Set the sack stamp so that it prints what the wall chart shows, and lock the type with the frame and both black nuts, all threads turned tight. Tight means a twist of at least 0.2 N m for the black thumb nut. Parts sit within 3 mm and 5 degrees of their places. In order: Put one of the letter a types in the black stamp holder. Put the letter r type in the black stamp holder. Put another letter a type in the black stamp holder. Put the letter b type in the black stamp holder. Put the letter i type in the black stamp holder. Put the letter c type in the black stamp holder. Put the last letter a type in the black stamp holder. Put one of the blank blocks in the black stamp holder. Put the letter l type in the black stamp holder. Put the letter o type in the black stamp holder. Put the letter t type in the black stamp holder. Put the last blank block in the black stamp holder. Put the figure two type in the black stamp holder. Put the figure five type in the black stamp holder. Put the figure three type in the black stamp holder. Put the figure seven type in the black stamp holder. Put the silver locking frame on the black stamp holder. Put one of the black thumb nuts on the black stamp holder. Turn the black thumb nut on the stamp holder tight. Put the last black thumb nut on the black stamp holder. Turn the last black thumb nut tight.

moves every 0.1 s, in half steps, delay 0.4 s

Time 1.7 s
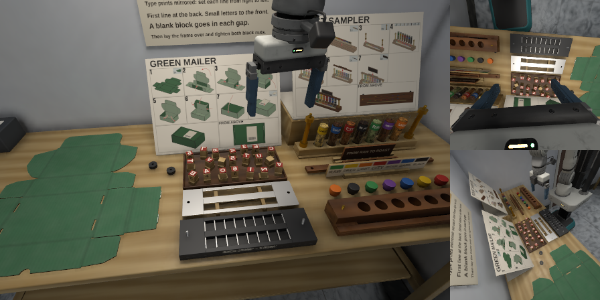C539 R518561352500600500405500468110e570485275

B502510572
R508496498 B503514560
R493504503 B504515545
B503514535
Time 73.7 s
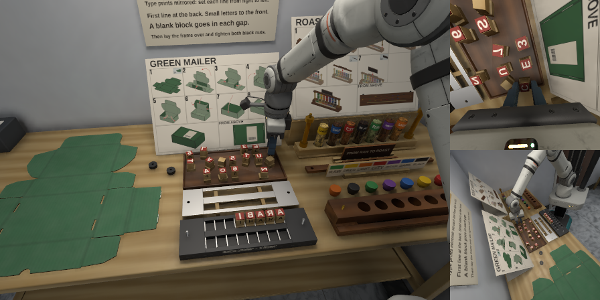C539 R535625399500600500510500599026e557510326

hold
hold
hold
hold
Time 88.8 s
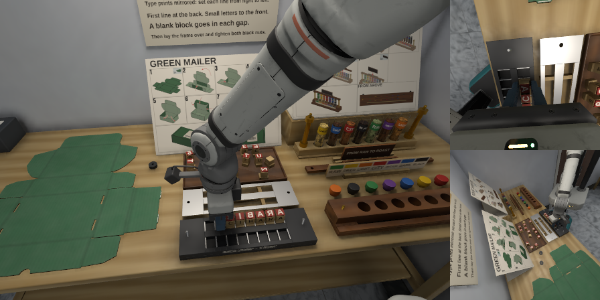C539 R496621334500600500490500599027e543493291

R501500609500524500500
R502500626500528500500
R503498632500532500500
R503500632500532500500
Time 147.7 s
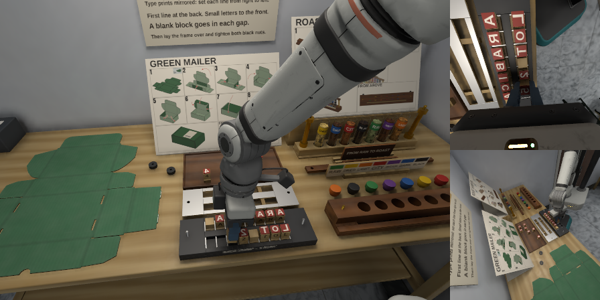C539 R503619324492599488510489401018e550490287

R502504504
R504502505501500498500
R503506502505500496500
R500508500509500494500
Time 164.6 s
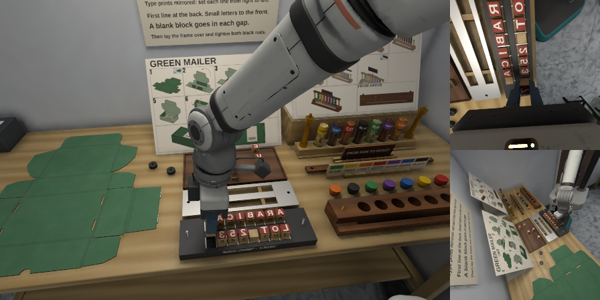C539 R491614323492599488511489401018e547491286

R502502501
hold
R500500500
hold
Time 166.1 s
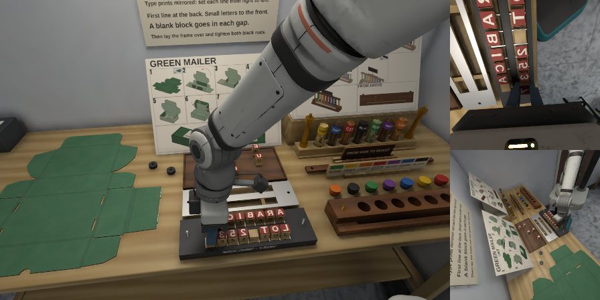C539 R491621323492599488510489401018e543493289

R501510498513500492500
R501510498511500491500
R500508500510500492500
R500506500
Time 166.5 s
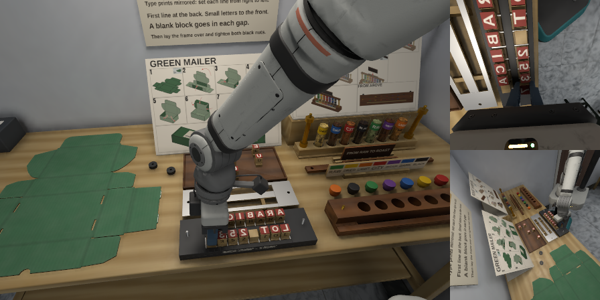C539 R491622323494600492510493401018e542493288

hold
hold
R500502500500500500510
R500502500500500500509
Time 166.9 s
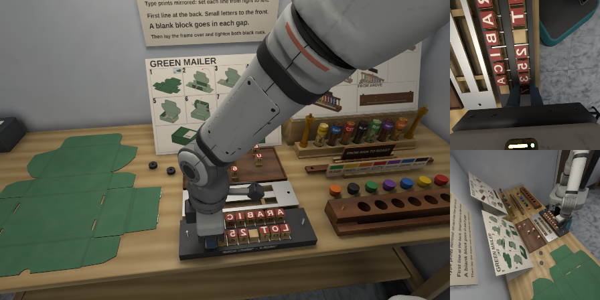C539 R491624323500600500510500401018e540494287

hold
hold
hold
hold
R500494500
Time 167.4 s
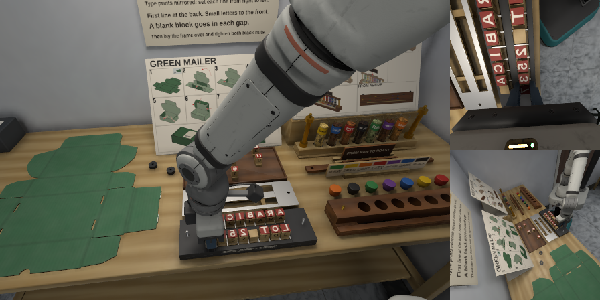C539 R491624323499600500510500401024e540494287

R501480498
R502466501500500500540
R504456508500500500540
R514460522500500500540
R529476543500500500540
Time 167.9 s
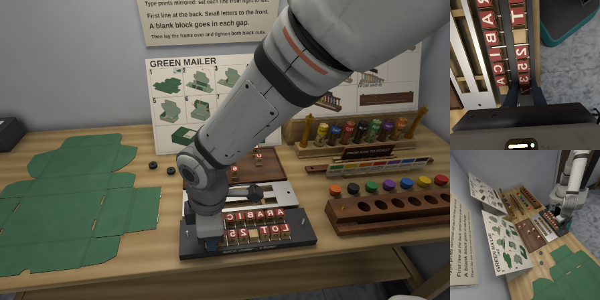C539 R491624323500600500510500401027e541493286

R544492568500500500540
R557500591500500500540
R563500603
R563500600501500498500
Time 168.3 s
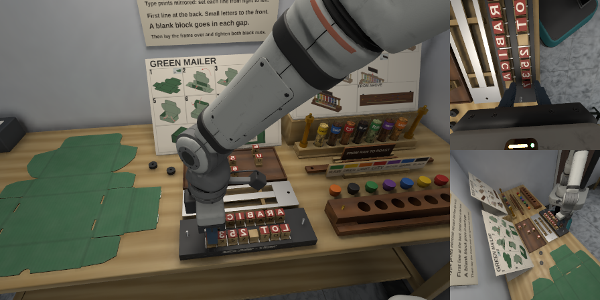C539 R493615326499600500510500401046e546491285

R554504585
R537510559
R521514533
R507508514
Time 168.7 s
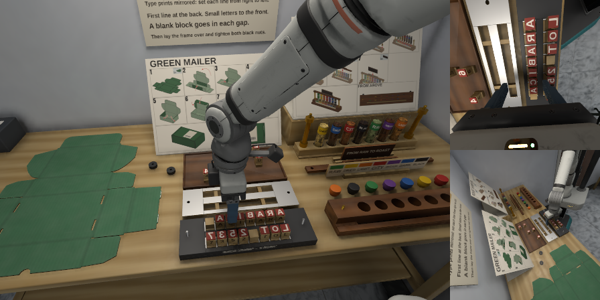C539 R505615345499600500510500401082e550492294

hold
hold
hold
hold
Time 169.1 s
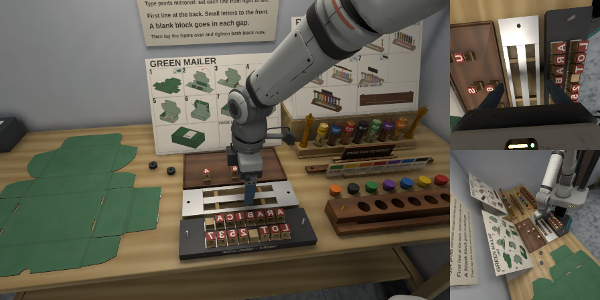C539 R512617356500600500510500401091e551494299

R501518498
R501534498
R500544500
R500540500
R501530498
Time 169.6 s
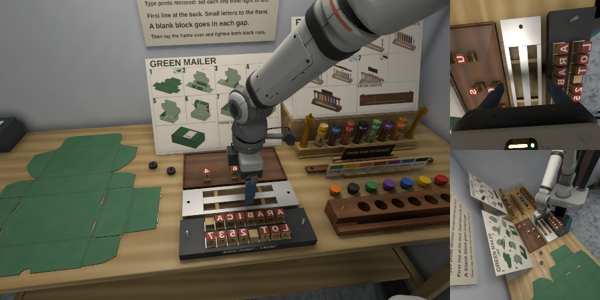C539 R512617356500600500510500401091e550495300

R500518500
R500508500
hold
hold
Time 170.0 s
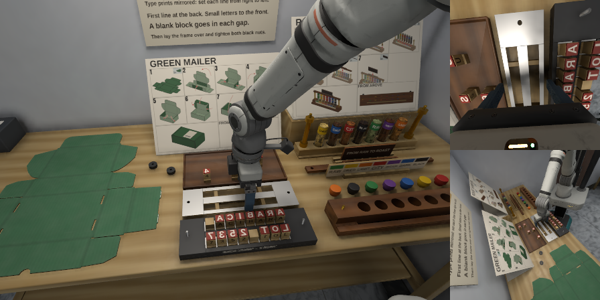C539 R512626356500600500510500401091e547498304

R500500500500500500460
R500500500500500500460
R500500500500500500460
hold
R500500500500500500460
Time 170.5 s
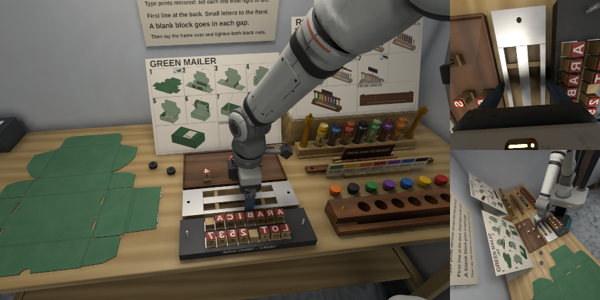C539 R512628356500600500510500401091e547498304

R500500500500500500490
R500500500500500500490
R500500500500500500490
hold
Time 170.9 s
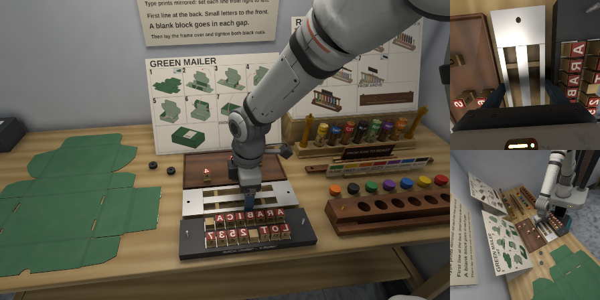C539 R512628356500600500510500401083e547498305

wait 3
R500484500
R500468500
R499448497
R501440491
R503454473
R506476451
R509492419
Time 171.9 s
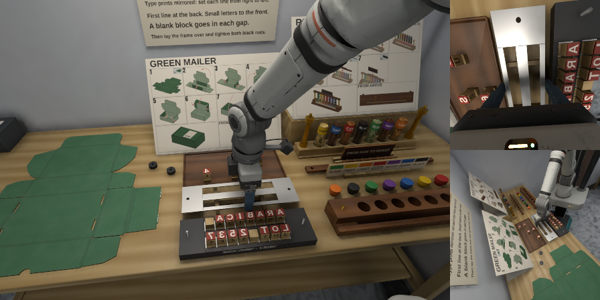C539 R512622356500600500510500401083e549496301

R511498401
R511500409
R507502432
R504508462
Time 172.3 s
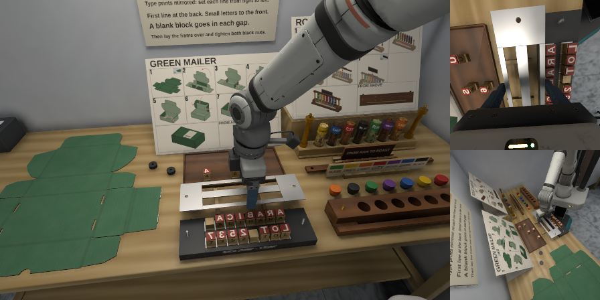C539 R513616346500600500510500401083e553491292

R503514485
R499510497
R500504500
hold
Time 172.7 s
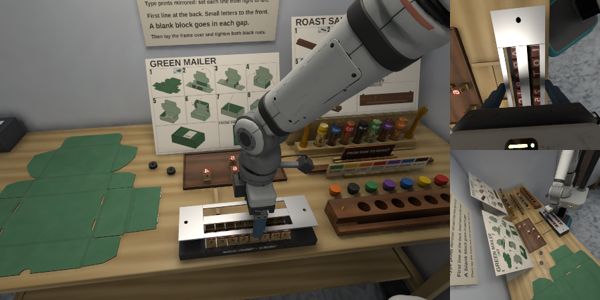C539 R515616331500600500510500401083e556488284

hold
hold
hold
R500500500
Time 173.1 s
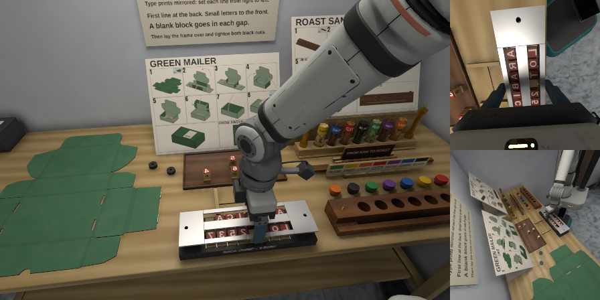C539 R515618331500600500510500401083e555488285

R500504500
R500508500
R500510500
R500510500
R500510500
R500510500
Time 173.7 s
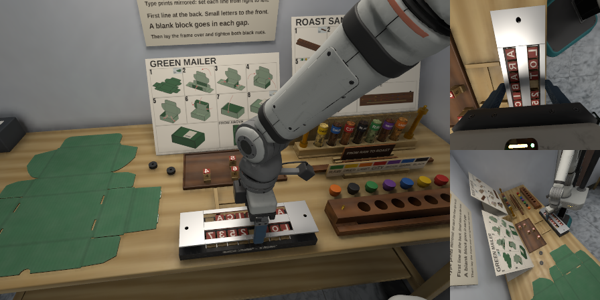C539 R515619331500600500510500401083e555488285

R500510500
R500510500
R500508500
R500508500
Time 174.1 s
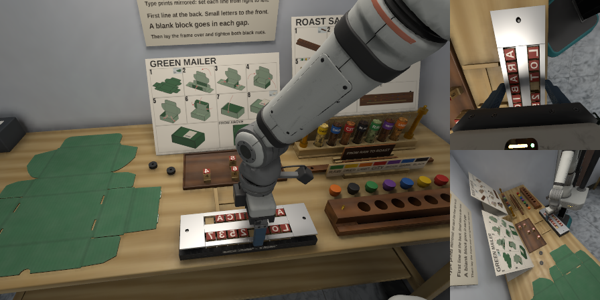C539 R515621331500600500510500401083e553489287

R500508500
R500508500
hold
hold
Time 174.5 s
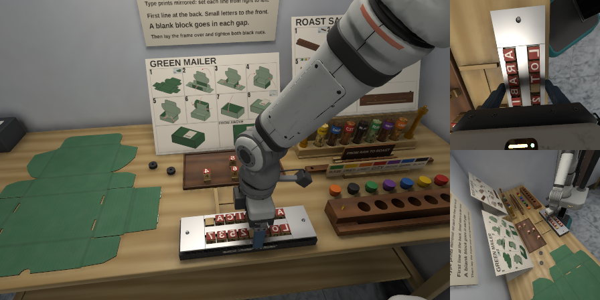C539 R515624331500600500510500401083e552490288

hold
R500498500500500500510
R500500500500500500509
hold
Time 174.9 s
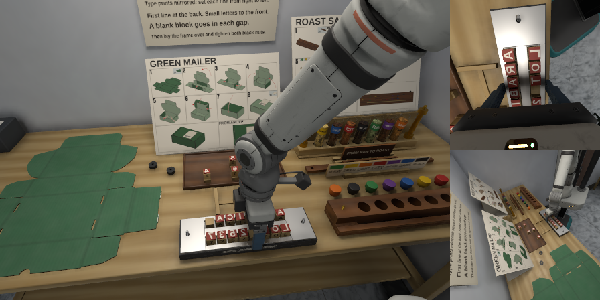C539 R515625331500600500510500401083e551490289

hold
hold
hold
R500490500
R500476500
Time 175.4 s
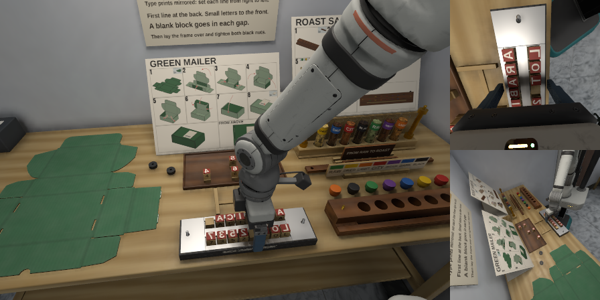C539 R515625331500600500510500401092e551490289

R499464502500500500460
R493456507500498500460
R477464520500494500460
R453480538500490500500
R429496559500486500460
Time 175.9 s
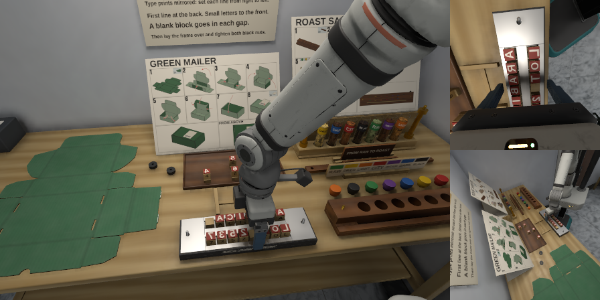C539 R515621331500600500510500401092e554489286

R411500575500480500464
R401500583500474500500
R396498587500468500500
R396500587502462501500
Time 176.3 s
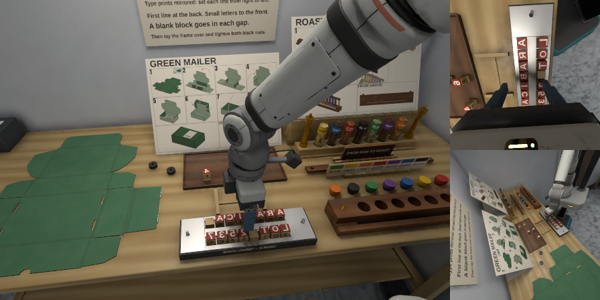C539 R506616338500600500517500401065e550491289

R398500588502458501500
R399500586501458503500
R398498588501460503500
R396498587502464501500
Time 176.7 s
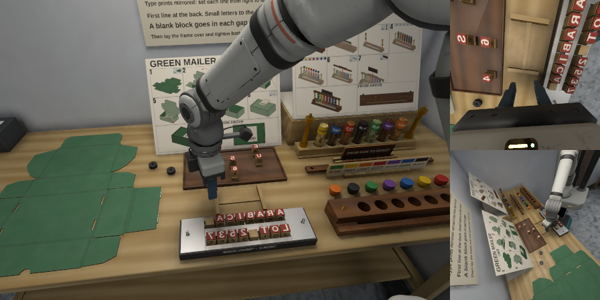C539 R484616356500600500539500408038e537501302

R396500587502468501500
R403502580500474500500
R416506571502482501500
R438518552502488501500
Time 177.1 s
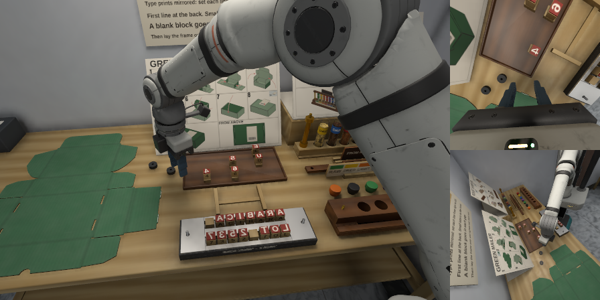C539 R463616374500600500563500423038e523518314

R463536533501492503500
R482540517
R493532507
R499516502
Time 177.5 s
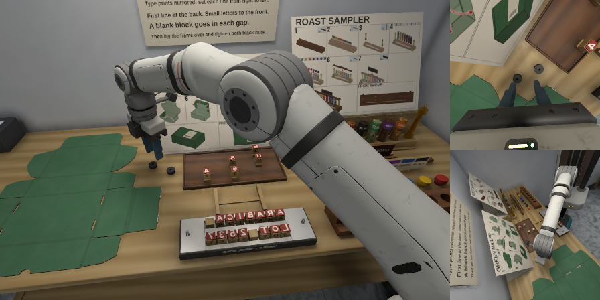C539 R446617389500600500574499433038e511543324

hold
R500500500
R500500500
hold
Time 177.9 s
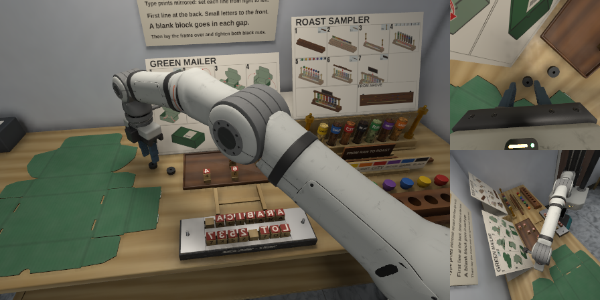C539 R443624391500600500575500434038e509550326

hold
R503506492
R503514488
R504520491
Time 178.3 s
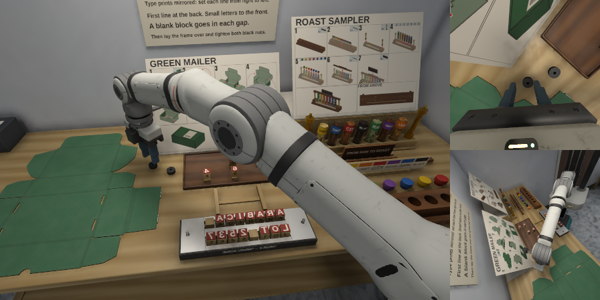C539 R443624391499600500575500434038e509550326

R502524497
R500522500
R500514500
R500506500
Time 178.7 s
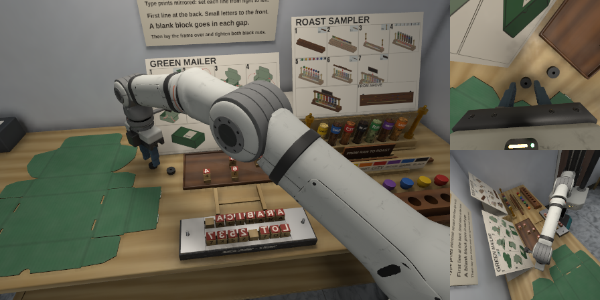C539 R444627389499600500575500434038e509548325

hold
hold
R500498500500500500462
hold
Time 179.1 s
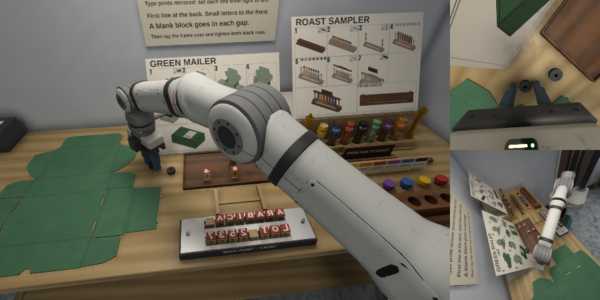C539 R444630389499600500575500434038e509549326

hold
hold
hold
hold
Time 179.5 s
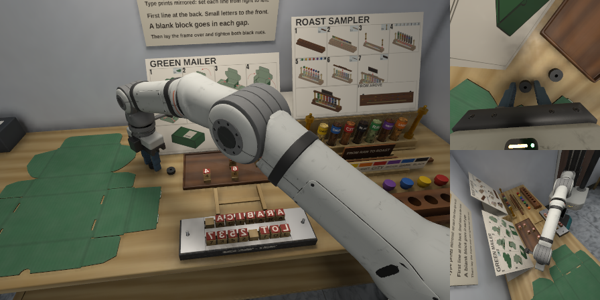C539 R444630389499600500575500434029e509550326

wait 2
R501486498
R501466498
R500436500
R502414497500498500500
R508408484500492500500
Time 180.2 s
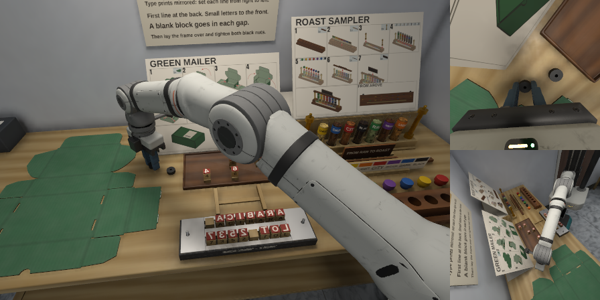C539 R444630389499600500575500434025e509549326

R518414466500482500500
R533442440501466498500
R547468416501450498500
R559488395500434500500
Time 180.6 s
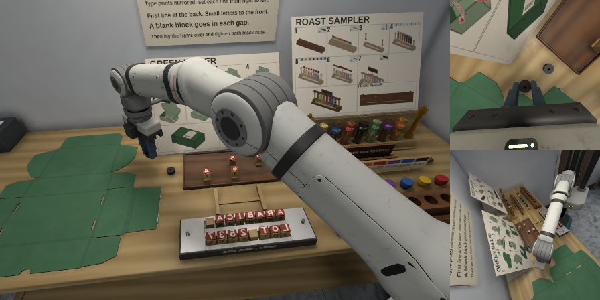C539 R444614388499600500577501436025e511542323

R563494385498424499500
R565500382498418499500
R565502382498416499500
R568502382498418499500
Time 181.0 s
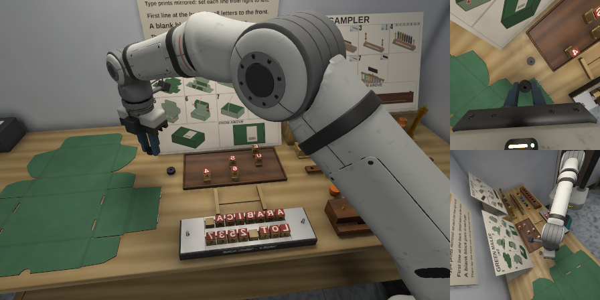C539 R453606372499600501594501466025e520519311

R564500384499422497500
R557500394499432497500
R549502410498446499500
R535508437498464499500
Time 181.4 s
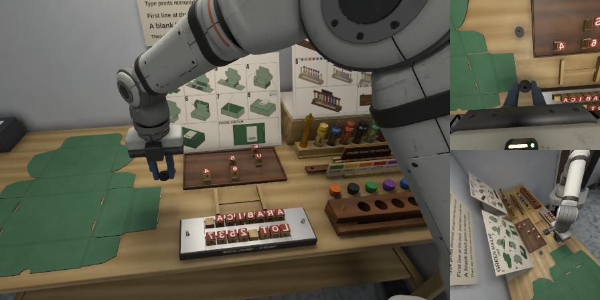C539 R467606348499600500597501525025e531501296

R522512464498480499500
R508516484500490500500
R503518495
R500512500
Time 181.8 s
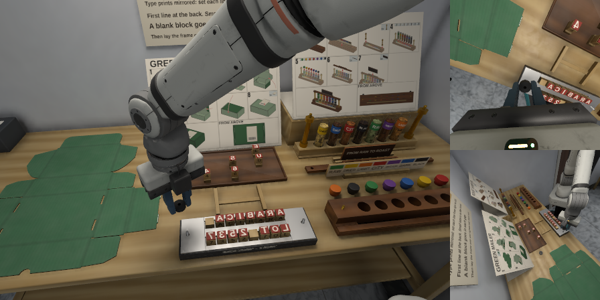C539 R477606329500600501579500561025e540493285

hold
hold
hold
hold
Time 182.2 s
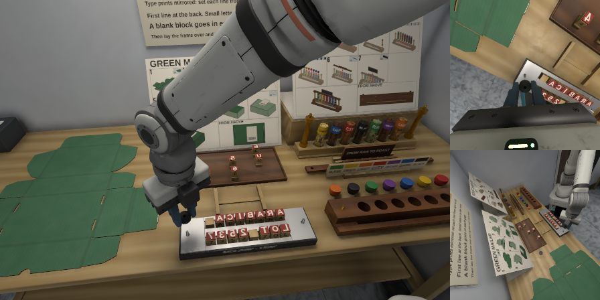C539 R478609327500600501577500564025e540493285

R501514498
R501528498
R498538499
R498540499
R500534500
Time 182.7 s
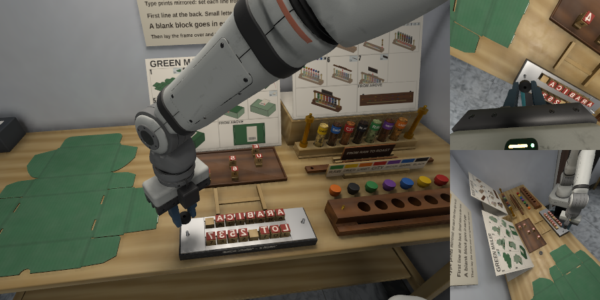C539 R478610327500600501577500564025e539493285

R502522501
R502514501
R500510500
hold
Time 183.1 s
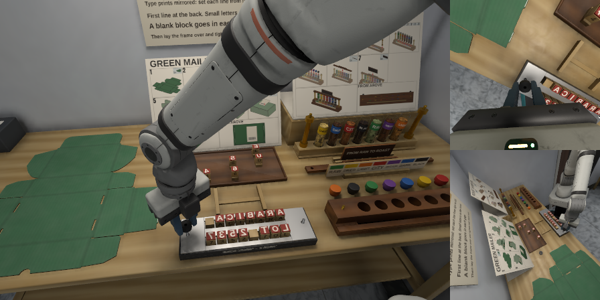C539 R478618326500600500577500564025e536496288

hold
hold
hold
R500504500
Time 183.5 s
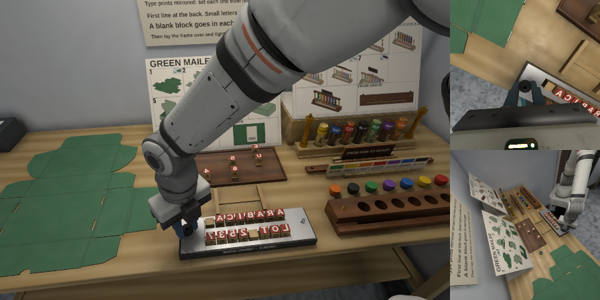C539 R478621327500600500577500564025e534497288

R500508500
R500508500
R501506498500504500500
R501504498500530500500
R500502500500560500500
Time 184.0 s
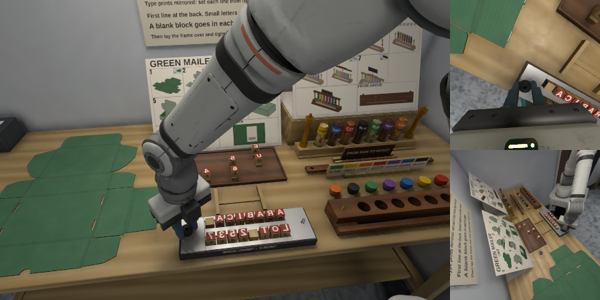C539 R478621327500600501577500564025e534497289

R500502500500590500500
R500502500500610500500
R500502500500618500500
R500502500500620500500
